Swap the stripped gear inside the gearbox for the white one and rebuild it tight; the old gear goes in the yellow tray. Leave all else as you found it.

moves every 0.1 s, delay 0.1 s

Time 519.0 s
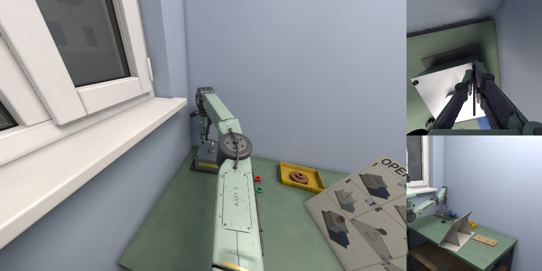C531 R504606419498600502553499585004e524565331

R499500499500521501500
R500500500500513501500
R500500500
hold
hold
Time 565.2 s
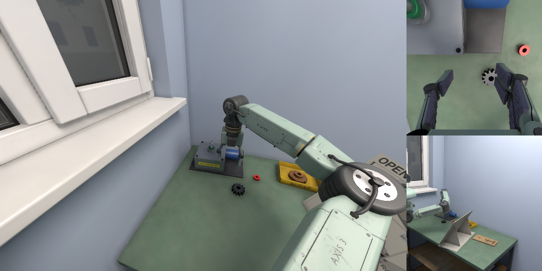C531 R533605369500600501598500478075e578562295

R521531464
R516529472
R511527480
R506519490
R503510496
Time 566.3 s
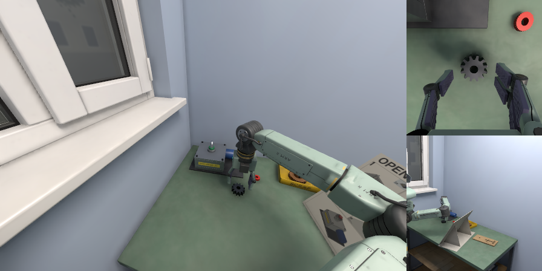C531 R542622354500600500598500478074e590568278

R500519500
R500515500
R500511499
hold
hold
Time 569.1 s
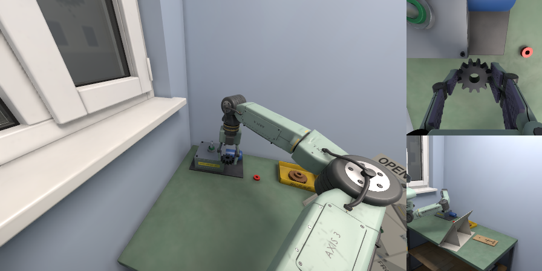C531 R530604373499600499598500478057e576559297

R477472540
R477475540
R477481539
R479489535
R485502526
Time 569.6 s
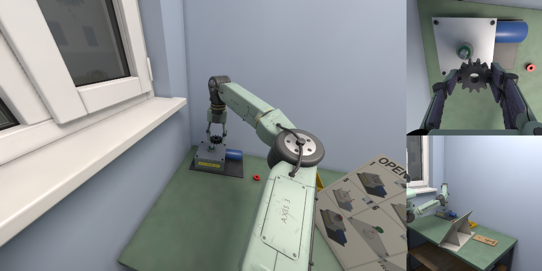C531 R517590395499600499598500478057e555553315

R491509517
R497509508501500499500
hold
hold
hold
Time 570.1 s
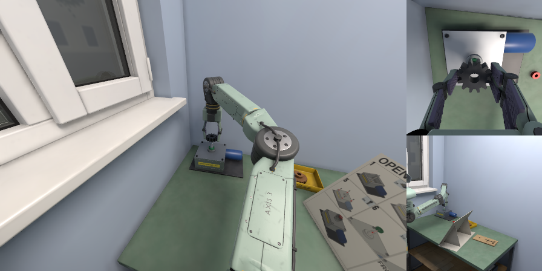C531 R514593402500600500598499478057e546555321

R500503500
R500507500500500501500
R501512500
R501513500
R500515499
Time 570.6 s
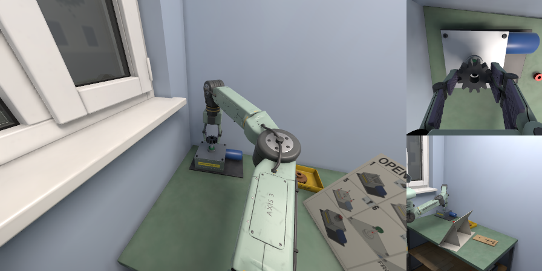C531 R514597402500600500598500478057e547556320

R499516499
R500515500
R500512500
R500507500
hold
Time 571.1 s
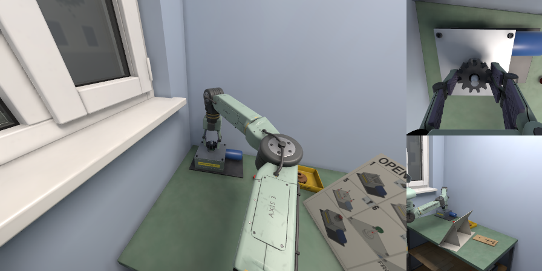C531 R514604401500600500598500478057e550560320

hold
R500501500500500500513
hold
hold
hold
hold
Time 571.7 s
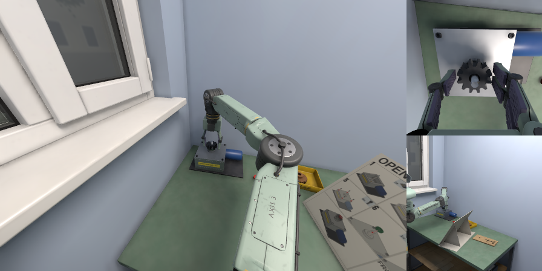C531 R514605402500600500598500478069e550560320

hold
R500493500
R500482500
R506473497500500500474
R517470490
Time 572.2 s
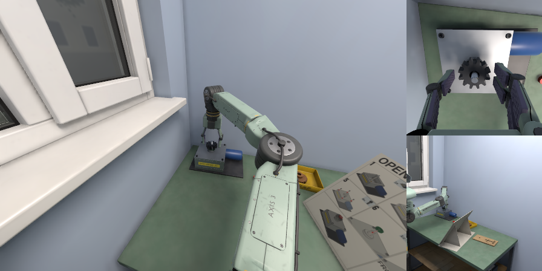C531 R514600401500600500598500478070e549559320

R531478483
R542494476
R546510474
R547518473e542512470
R546522473
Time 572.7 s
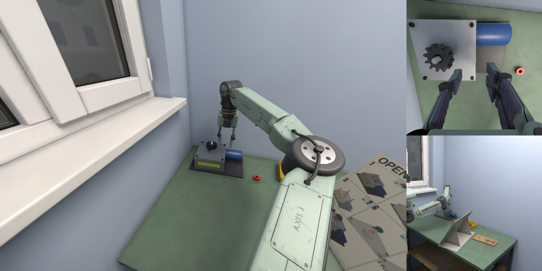C531 R532596391500600500598500478044e562555310

R546525474500500500500
R544526475
R544529475
R540529477
R538531478
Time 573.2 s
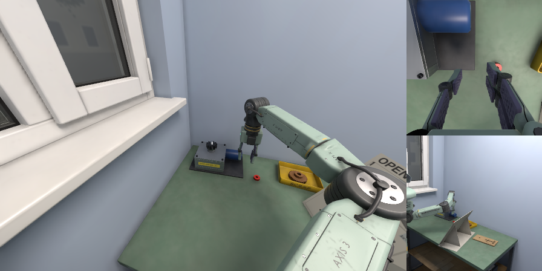C531 R555609378500600501598500478044e580562293

R531529482
R523527487
R513519492
R506509497
hold
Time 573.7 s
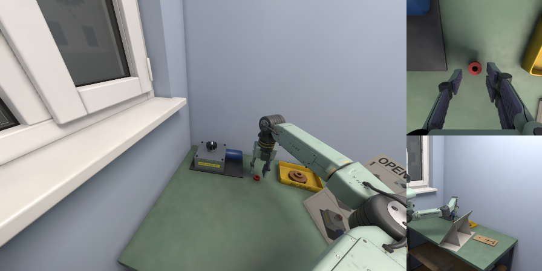C531 R568622370499600500598501478044e588570282

R500500500
hold
R500505500
R499515500
R499521500499500499500
R500519500
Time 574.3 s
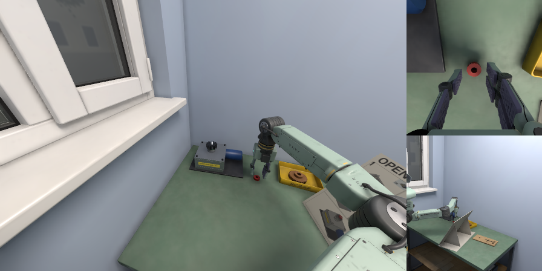C531 R568625370500600500598500478044e589571282

R500512500500500500500
R500505500
hold
hold
R500500500500500500460
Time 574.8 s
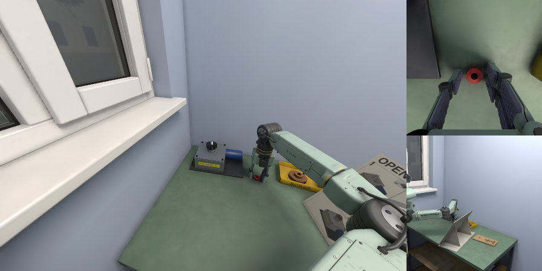C531 R568631370500600500598500478044e589574283

R500500500500500500460
R500500500500500500460
R500500500500500500464
hold
hold
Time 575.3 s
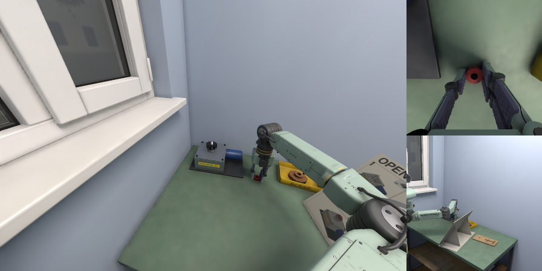C531 R568631370500600500598500478029e589574283

hold
hold
hold
hold
R498490501500498500500
R495479503500493500500
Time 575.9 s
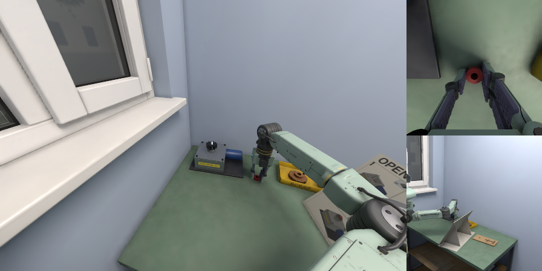C531 R568631370500600500598500478028e589574283

R490472506500477500500
R485471509500460500500
R480472512500451500500
R477473513500448500500
R475474514500446500500
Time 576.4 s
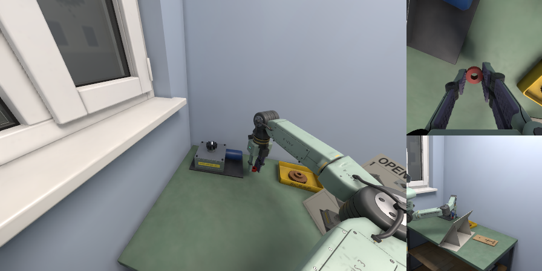C531 R562618374500600500596500528028e585568287

R474475515500445500500
R474477515500447500500e483489520
R473477515500446500500e481484519
R472478516500446500500e479486521
R472479517500447500500
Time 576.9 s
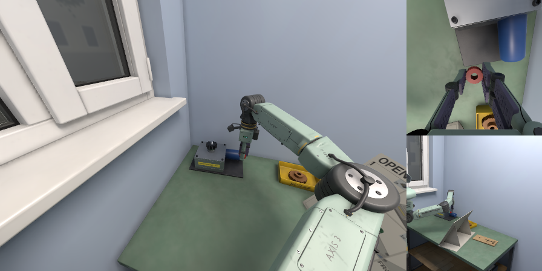C531 R548604382500600500530500595028e577562298

R471481517501447500500
R470481517501446500500
R469483517500445500500
R470485517500447500500
R470487518501447500500
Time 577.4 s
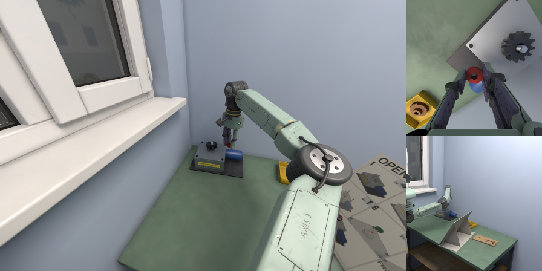C531 R533594391500600500438500579028e564559310

R469488518501448500500
R470493517500451499500
R473499515500457499500
R480507511501469500500
R488511507501482500500
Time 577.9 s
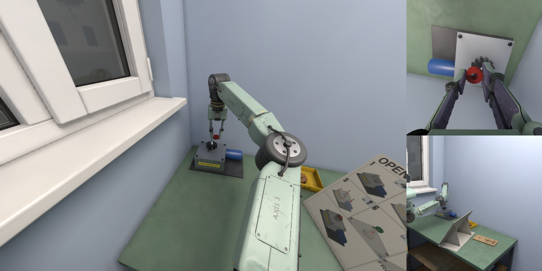C531 R517590399500600499400500500028e549558320

R495508504501492500500
hold
hold
hold
R500503500
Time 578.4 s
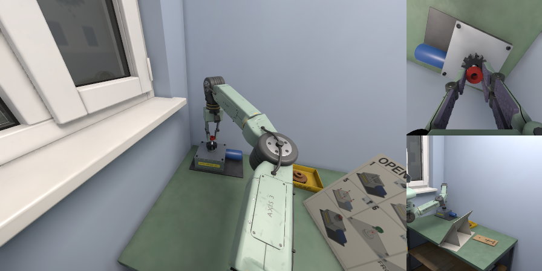C531 R514593402500600501401500484028e547559322

R500505500499501500500
R500507500
R500508500
R500509499
R500508500
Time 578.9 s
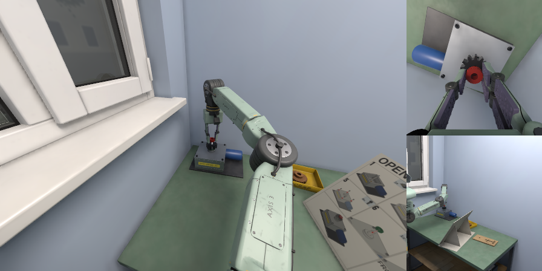C531 R514596401500600500401500485028e547561322

R500505500
hold
hold
R500501500500524500500
R500501500500548500500
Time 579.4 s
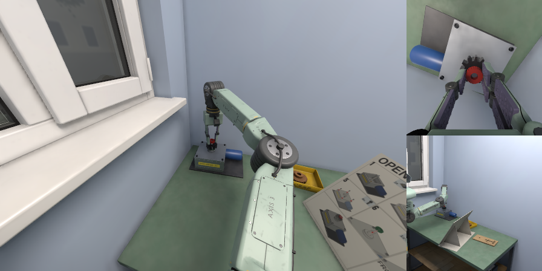C531 R514597401500600500401500488028e548562322

R500501499500559500500
R500501499500561500500
R500501500500560500500
R499501500500561500500
R499501500500560500500
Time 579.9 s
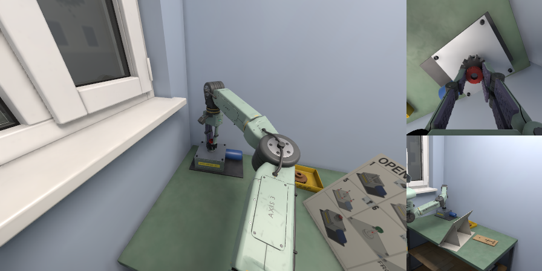C531 R514597401500600500440500580028e548560321

R499501500500561500500
R500501500500562500500
R500501500500561500500
R500501500500562500500
R499501500500560500500
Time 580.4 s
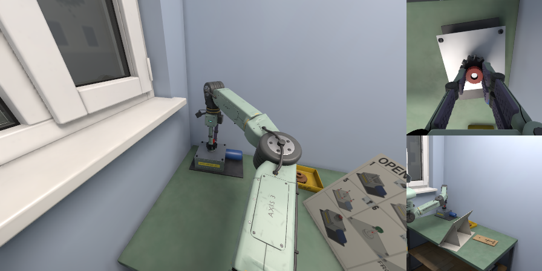C531 R514597401500600500545500589028e548558321

R499501500500560500500
R499501500500561500500
R500501500500560500500
R500501500500561500500
R500501500500561500500
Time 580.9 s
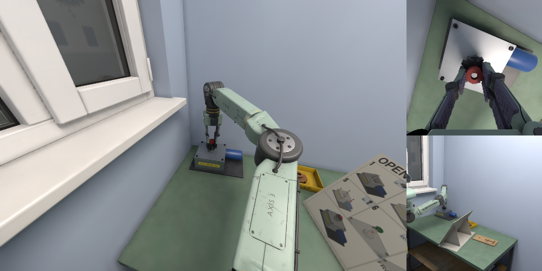C531 R514597401500600500599500513028e548556320

R500501500500560500500
R500501500500560500500e499498500
R500501500500560500500
R500501500500561500500
R500501500500561500500
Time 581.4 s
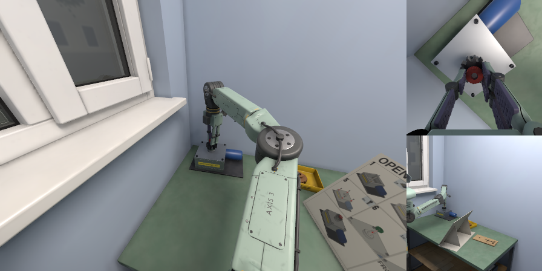C531 R514597402500600500557500418028e547554319

R500501500500560500500
R500501500500560500500
R500501500500560500500
R500501500500556500500
R500501500500537500500
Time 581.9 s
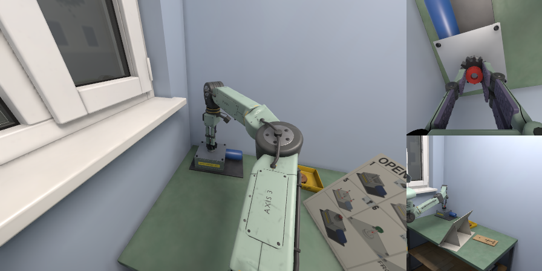C531 R514597402500600500445500417028e546550318

R500501500500516500510
R500501500500504500500
hold
R500500500
R500500500500500500500
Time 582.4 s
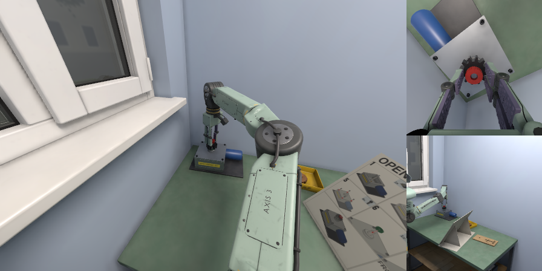C531 R514598401500600500426500433038e546549318

hold
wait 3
R500500500500475500500
R500500500500451500500
R500500500500439500500
R500500500500439500500
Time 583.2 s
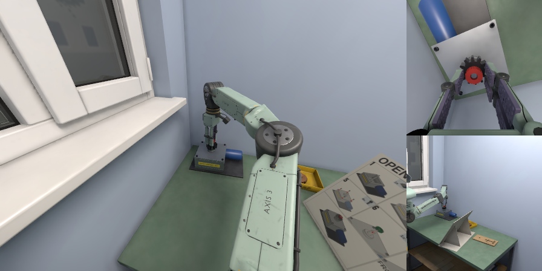C531 R514598401500600500453500412038e546550318

R500500500500438500500
R500500500500437500500
R500500500500439500500
R500500500500438500500
R499500500500439500500
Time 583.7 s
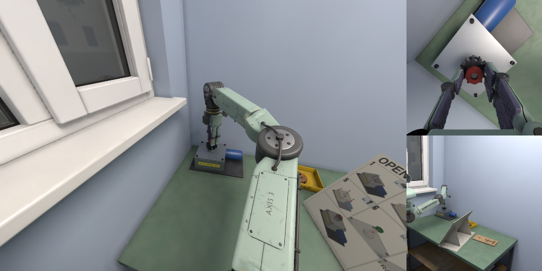C531 R514598401500600500559500419038e547554319

R499500500500438500500
R500500500500437500500
R500500500500439500500
R500500500500438500500
R500500500500438500500
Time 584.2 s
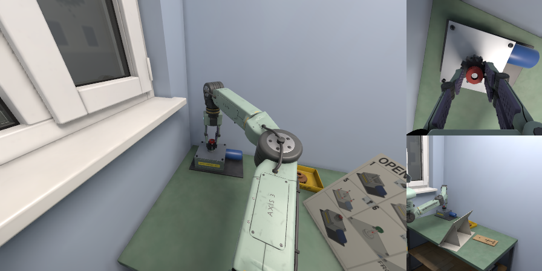C531 R514598401500600500599500516038e548556320

R500501500500437500500
R500500500500439500500
R500500499500438500500
R500500500500438500500
R501500500500438500500
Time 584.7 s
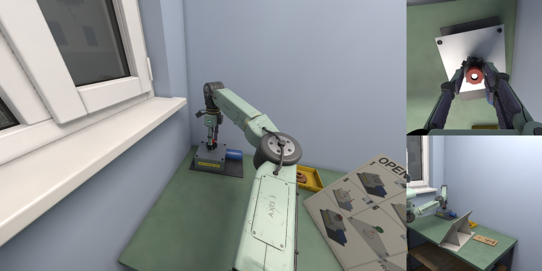C531 R514598401500600500540500592038e549559321

R500500500500438500500
R500500500500437500500
R500500500500439500500
R500500500500439500500
R500500500500438500500
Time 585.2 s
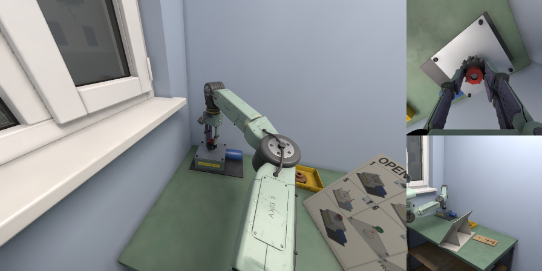C531 R514598401499600500427499568038e549561321

R500500500500438500500
R500501500500441500462
R500501500500462500500
R500500500500485500500
R500499500500497499500
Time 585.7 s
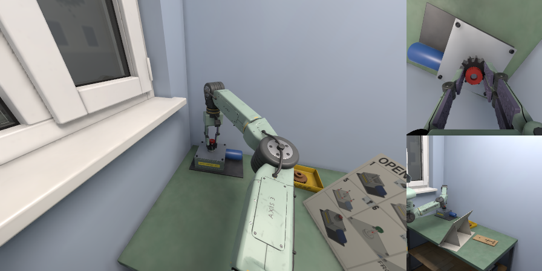C531 R514598401499600500403499476032e548562322

hold
R500499500500500500500
hold
hold
hold
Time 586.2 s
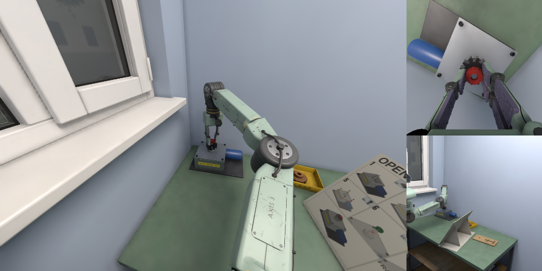C531 R514598401500600499404500473028e548562322

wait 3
R500498500
hold
hold
R500498500500525500500
R500498500500550500500
R500498500500562500500
R500498500500561500500
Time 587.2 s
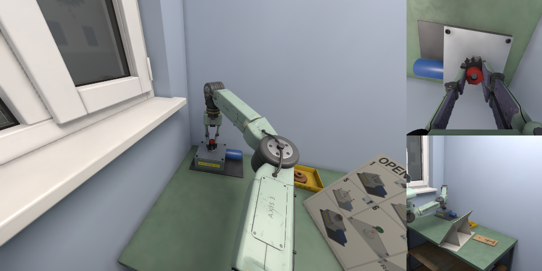C531 R514598401500600499402500519028e548562322

R500498500500561500500
R500498500500561500500
R500498500500563500500
R500498500500563499500
R500498500500561499500
